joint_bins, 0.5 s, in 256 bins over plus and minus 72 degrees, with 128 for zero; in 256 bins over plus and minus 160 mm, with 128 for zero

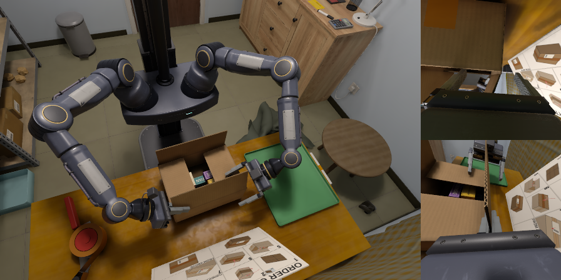R joints 28 63 37 69 12 53 59, 619 -87 139, 13 87 -47, 95 3 31, 3. L joints 27 63 32 65 14 63 75, 606 107 130, 2 -87 -49, 100 3 -1, 110. Torso joints 476. Base. Camera 822 -126 918, -47 23 -85, 34 94 7

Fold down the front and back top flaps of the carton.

143 131 144 146 127 104 91 1 132 122 127 125 128 139 128 254 128 128 128 128
